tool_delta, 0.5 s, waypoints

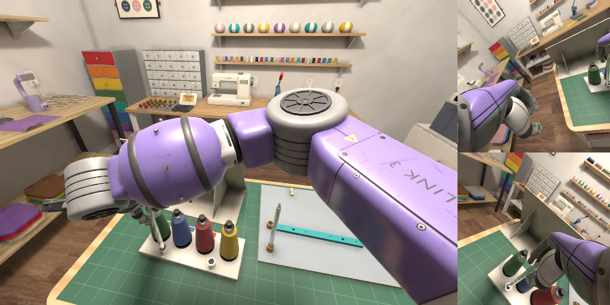R -194 366 295, 0 100 4, -1 -4 100, 21, tips 15 30 124, 25 64 125, 6 67 125, -10 42 60. L -475 242 140, 0 100 0, 19 0 -98, 24, tips 15 -28 124, 24 -66 125, 6 -67 126, -10 -40 66. Base. Camera 559, 0 54 84, 100 0 0

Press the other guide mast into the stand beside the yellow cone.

R317536453503501500505t500496500i499503500m501501500r500499506 L500500500500500500501t500500500i500500500m500500500r500500500 B500500500
